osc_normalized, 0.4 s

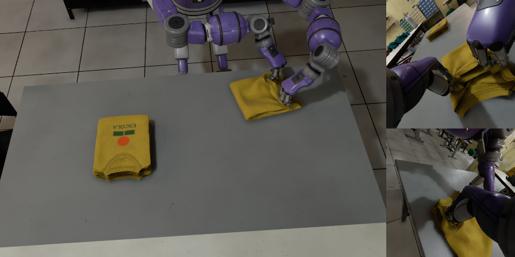R 465 256 47, 0 0 -100, 82 57 0, 0, tips 13 42 125, 22 48 125, 3 52 127, -13 47 122. L 595 278 48, 0 0 -100, -25 97 0, 0, tips 19 -44 123, 22 -60 127, 2 -54 125, -12 -49 122. Base. Camera 1510 -95 1237, -57 1 -82, 9 99 -6

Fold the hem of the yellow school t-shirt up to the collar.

[-0.002, 0.017, -0.010, 0.000, 0.000, 0.000, 1.00, -0.034, -0.266, 0.143, 0.024, 0.205, 0.082, -0.007, 0.156, 0.049, -0.003, 0.083, 0.000, -0.010, 0.034, -0.010, 0.000, 0.000, 0.000, 1.00, -0.032, 0.232, 0.128, 0.012, -0.170, 0.068, -0.007, -0.119, 0.038, -0.004, -0.083, 0.003, 0.000, 0.000, 0.000]
